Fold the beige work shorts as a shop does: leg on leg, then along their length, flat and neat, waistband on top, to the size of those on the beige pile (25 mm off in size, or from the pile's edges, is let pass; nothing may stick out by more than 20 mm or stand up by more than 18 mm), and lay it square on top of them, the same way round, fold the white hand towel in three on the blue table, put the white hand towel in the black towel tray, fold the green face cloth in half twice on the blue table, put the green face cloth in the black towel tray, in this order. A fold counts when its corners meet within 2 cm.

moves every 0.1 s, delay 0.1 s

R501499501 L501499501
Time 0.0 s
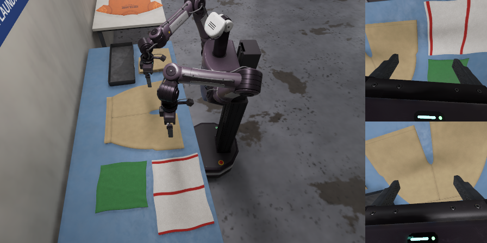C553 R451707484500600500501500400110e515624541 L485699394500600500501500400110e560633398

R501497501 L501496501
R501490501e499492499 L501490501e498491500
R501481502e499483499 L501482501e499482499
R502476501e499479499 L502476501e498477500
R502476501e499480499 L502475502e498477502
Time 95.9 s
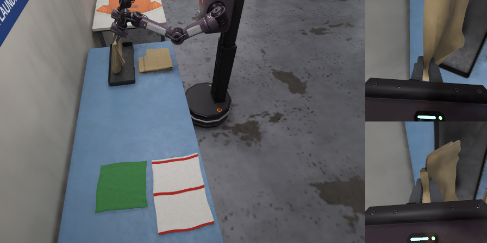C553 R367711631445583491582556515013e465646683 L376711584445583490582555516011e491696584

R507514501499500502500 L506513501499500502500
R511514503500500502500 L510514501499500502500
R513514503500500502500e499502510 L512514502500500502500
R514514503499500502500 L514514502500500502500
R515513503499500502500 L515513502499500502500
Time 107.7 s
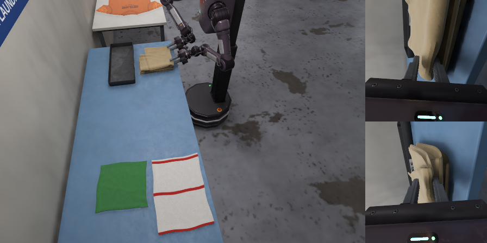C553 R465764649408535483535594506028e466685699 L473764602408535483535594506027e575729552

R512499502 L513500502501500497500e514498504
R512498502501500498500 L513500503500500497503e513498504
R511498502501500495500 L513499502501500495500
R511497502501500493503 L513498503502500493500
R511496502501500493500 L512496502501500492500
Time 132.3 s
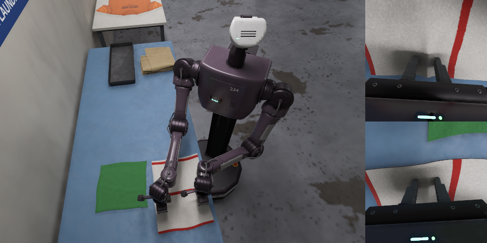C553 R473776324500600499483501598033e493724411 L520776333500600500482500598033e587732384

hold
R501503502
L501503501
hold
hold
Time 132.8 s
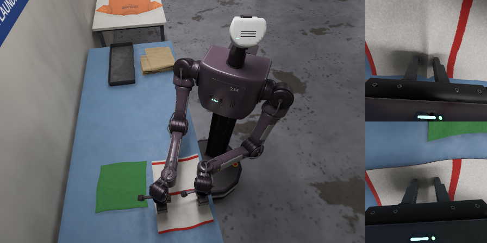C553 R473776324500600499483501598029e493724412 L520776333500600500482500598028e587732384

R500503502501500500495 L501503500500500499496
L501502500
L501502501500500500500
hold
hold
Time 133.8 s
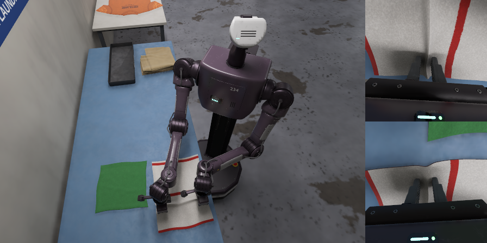C553 R473776324500600500483500598024e493723411 L520776332500600499482501598020e587732384

L501502501
hold
R501503501500500500494 L501503501500500500495
hold
R500504502
hold
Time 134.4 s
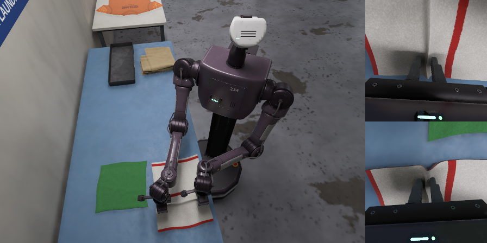C553 R473776324500600499483500598015e493724411 L520776333500600499482501598020e587732384

R501503502
hold
R500503502500500499497 L501502501500500499496
hold
R501503502501500500497
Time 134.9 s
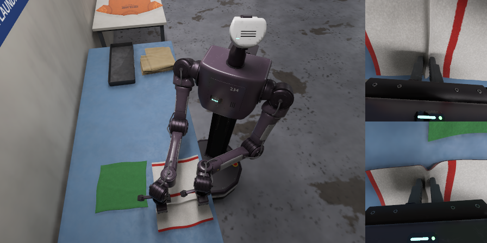C553 R473776324500600499483501598015e493724411 L520776333500600499482501598012e587732384

L501503500
hold
hold
R500504502500500500496 L501502500500500500496
hold
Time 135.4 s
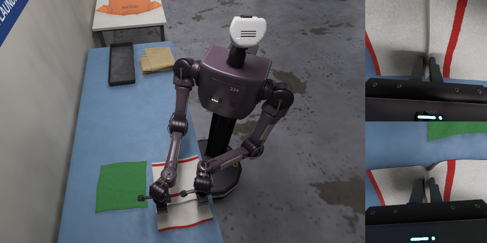C553 R473776324500600500483500598009e493723411 L520776333500600499482501598012e587732384

hold
hold
L501503501
hold
R500503501500500500497 L502503500500500500497
hold
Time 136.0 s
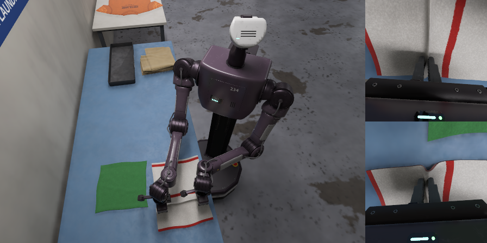C553 R473776324500600499483501598008e493724411 L520776333500600499482501598008e587732384

hold
hold
L501502500
L501502500500500500509
L502503500500500500490
R501504502501500500490
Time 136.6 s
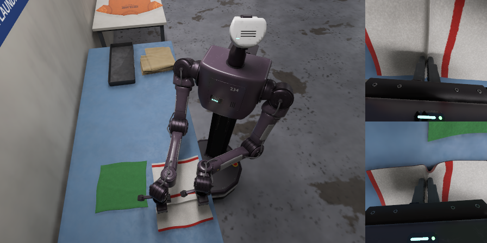C553 R473776324500600499483501598005e493724411 L520776333500600499482501598005e587732384

hold
R500503501
hold
hold
R501504502
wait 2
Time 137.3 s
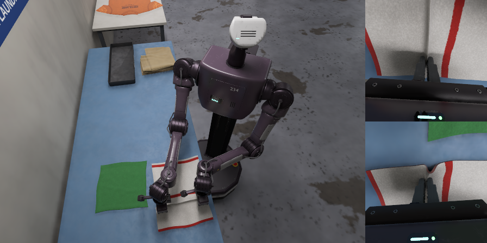C553 R473776324500600500482500598005e493723411 L520776333500600499482501598005e587732384

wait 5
Re503496494
hold
R501503501500500500500e503496494 L501501500
R501498502499500499500e502498497 L501497501499500499500
R501493502497500499500 L501492501497500499500
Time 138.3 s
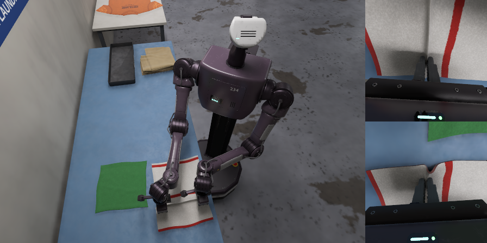C553 R473776324500600499482501598005e494722410 L520776333500600499482501598004e587732384

R500488502496499499500 L501486501496500499500
R500484502495500499500 L502483501496500499500
R500482502494500499500 L501483501495500499500
R500483502494500499500 L501483500494500499500
R500483502493501499500 L501483499493501499500
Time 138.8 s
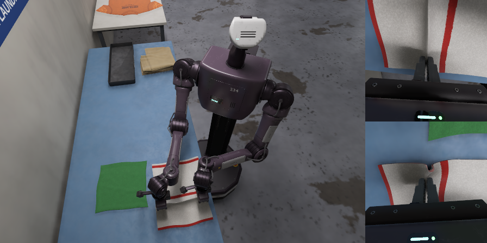C553 R473771324502600492482508598004e494725413 L521770332502600493482507598004e591731379

R500483502492502499500 L500483499492502499500
R500483503492503499500 L501483499492502499500
R500482504492503499500 L501482499491502498500
R499482504491502499500 L501481499491503498500
R499482503490502498500 L501481498491503499500
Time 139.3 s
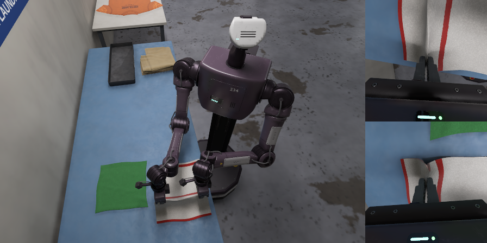C553 R473760325504597477486523596004e496729419 L521760332504597477486523596004e597727370

R500480502490504498500 L501480498490503499500
R501478501490505499500 L501479497490504499500
R501477500491505500500 L501477495491505499500
R501476500491505500500 L501476493491506500500
R501475500491506500500 L502475491491506500500
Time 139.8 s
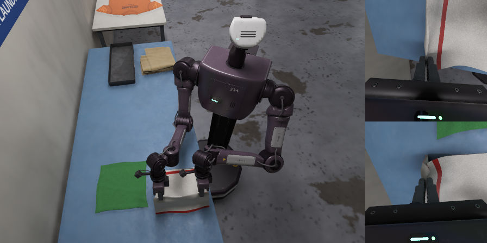C553 R473749326503591459494541591004e500731424 L521749330503592460493540591004e601720361

R501474500490506500500e501499499 L502475489490506499500
R502475500490506500500e500498497 L502475487490506499500
R502475499491507500500e501499498 L502474486491506500500
R502475498492507500500e498499500 L502475486492507500500
R502475498492507501500e496499500 L502476486492507501500
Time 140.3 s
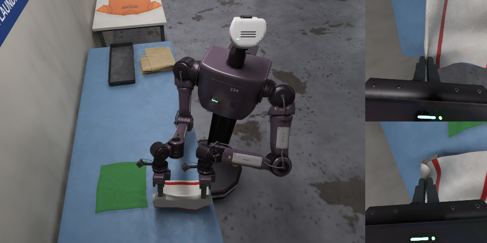C553 R474735325498583444504557582004e501732425 L522735323498583444503556583004e605713353

R502476496493507501500 L502476484492507501500
R503477495493507501500 L502476482492507501500
R503477494493507501500 L502478482493507501500
R504477495494507501500 L502478484494507501500
R503477497494507501500 L501478486494507501500
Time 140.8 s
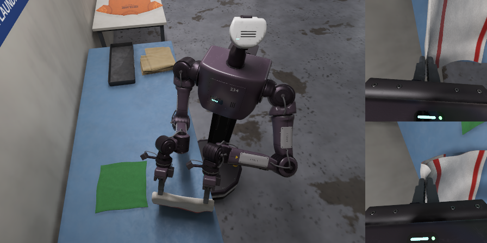C553 R475723322488574434513567573004e495731424 L522722313488575435513567573004e609712352

R502478499494507501500 L500478488494507501500
R502478500495506501500 L500479490494506501500
R502479501496506501500 L500480491495506501500
R502480502496506501500 L499481492496506501500
R501481503496506501500 L498481494496505501500
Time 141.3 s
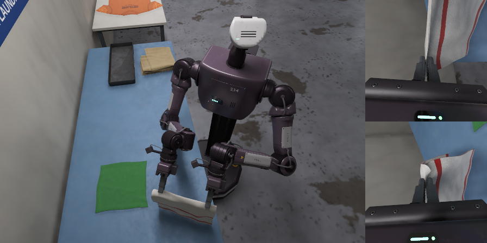C553 R476711321478567429520574564004e479726421 L522711306478568430520574565004e610715355

R501482504497505501500 L498482495496505501500
R502483504498504501500 L499484496496505501500
R502485503498504501500 L499486497497504501500
R501488503498503501500 L500489498498503500500
L500493499
